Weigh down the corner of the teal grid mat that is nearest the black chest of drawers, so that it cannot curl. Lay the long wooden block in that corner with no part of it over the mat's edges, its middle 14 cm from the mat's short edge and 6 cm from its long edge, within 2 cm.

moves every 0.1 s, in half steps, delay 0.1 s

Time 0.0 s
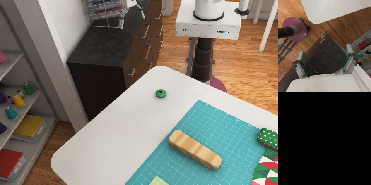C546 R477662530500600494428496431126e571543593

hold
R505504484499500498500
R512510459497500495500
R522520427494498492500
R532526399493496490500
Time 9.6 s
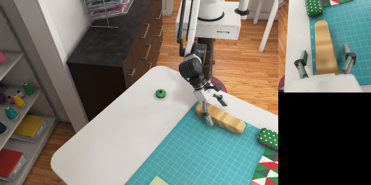C546 R570718421549577460436500423123e564583522

R457400534
R461392532
R468398526
R476414522
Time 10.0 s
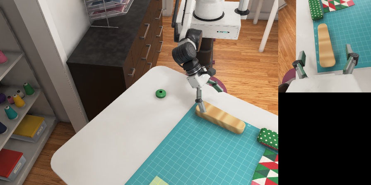C546 R563701427548578460436500423126e564572533

R486444512
hold
R498492501
hold
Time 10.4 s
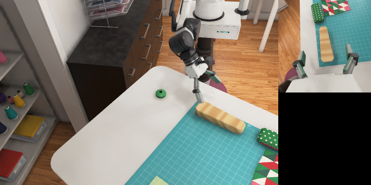C546 R560692429548578460436500423126e565566540

hold
hold
hold
hold
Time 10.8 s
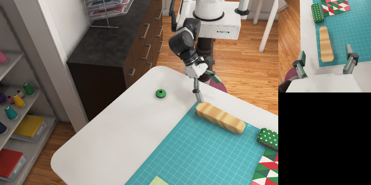C546 R560692429549577460436500423126e565566540

hold
hold
hold
hold
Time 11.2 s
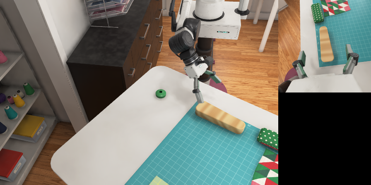C546 R560692429549577460436500423126e565566540

done
